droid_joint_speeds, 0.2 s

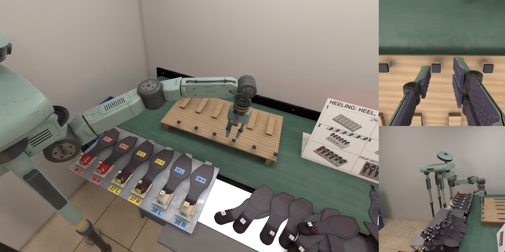R joints 18 102 89 46 -99 -99 -75, 731 -448 129, -2 0 -100, -18 98 1, 32. Torso joints 598. Base. Camera 91 -611 783, 60 38 -70, 56 -83 3

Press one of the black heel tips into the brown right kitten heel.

[0.19, -0.07, 0.04, -0.39, 0.08, 0.03, 0.21, 0.74, 0.000, 0.000, 0.000, 0.00]
